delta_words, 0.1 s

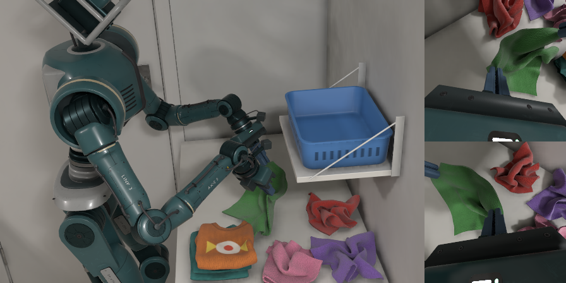R 92 952 1431, 45 82 34, 72 -12 -69, 3. L 91 958 1606, 47 83 -30, -67 12 -73, 4. Base. Camera 1845, -4 48 88, 100 8 0

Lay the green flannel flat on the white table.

R left 7 up 12 away 9 tipright 2 open 3 L left 9 up 10 away 15 tipright 2 close 4 B500500500
